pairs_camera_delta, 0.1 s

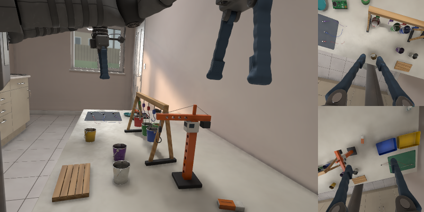R 132 -55 328, -9 98 18, 17 19 -97, 124. L -241 -135 805, 4 98 20, 43 17 -89, 36. Camera 1114, 8 -98 -18

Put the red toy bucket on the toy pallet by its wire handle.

R: position x=+30 y=+10 z=-43 rotation rx=-0.4 ry=+4.5 rz=+0.2 | L: position x=+19 y=+25 z=+6 rotation rx=+1.3 ry=-7.6 rz=-8.3 grip=-25
